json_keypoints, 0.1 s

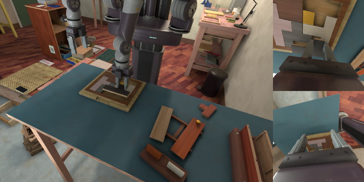R 280 -313 1005, 0 0 -100, -99 11 0, 81. L 367 -26 891, -1 1 -100, 10 100 1, 34. Base. Camera 941 182 1372, -75 -17 -64, -28 96 8
{"right": {"points": [279.8, -313.9, 1124.8, 329.7, -319.0, 1004.7, 229.6, -307.7, 1004.8]}, "left": {"points": [368.2, -27.6, 1010.7, 370.0, 0.7, 890.9, 364.8, -53.4, 890.4]}, "base": [0.0, 0.0, 0.000]}

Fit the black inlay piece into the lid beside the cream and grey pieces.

{"right": {"points": [279.8, -313.6, 1124.8, 329.7, -318.7, 1004.7, 229.6, -307.4, 1004.9]}, "left": {"points": [367.9, -36.7, 993.5, 369.7, -14.4, 873.5, 365.3, -58.6, 873.4]}, "base": [0.0, -0.1, 0.000]}
